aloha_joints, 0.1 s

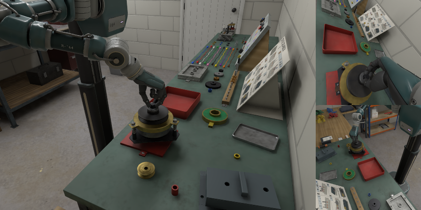R joints 79 88 -98 120 90 -38 -18, 419 -274 162, 0 0 -100, 71 70 -1, 10, tips 15 35 124, 24 59 125, 6 61 125, -10 42 56, -22 42 51. Torso joints 824. Base. Camera 713 -848 534, -37 78 -51, 91 42 -2
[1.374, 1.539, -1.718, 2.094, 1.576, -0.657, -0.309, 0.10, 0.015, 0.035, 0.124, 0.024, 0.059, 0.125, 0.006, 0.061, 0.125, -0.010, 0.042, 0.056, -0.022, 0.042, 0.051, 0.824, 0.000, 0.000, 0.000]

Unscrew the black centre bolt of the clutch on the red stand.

[1.368, 1.477, -1.683, 1.964, 1.921, -0.806, -0.867, 0.00, 0.014, 0.049, 0.120, 0.023, 0.051, 0.122, 0.006, 0.053, 0.122, -0.010, 0.042, 0.056, -0.021, 0.041, 0.052, 0.824, 0.000, 0.000, 0.000]
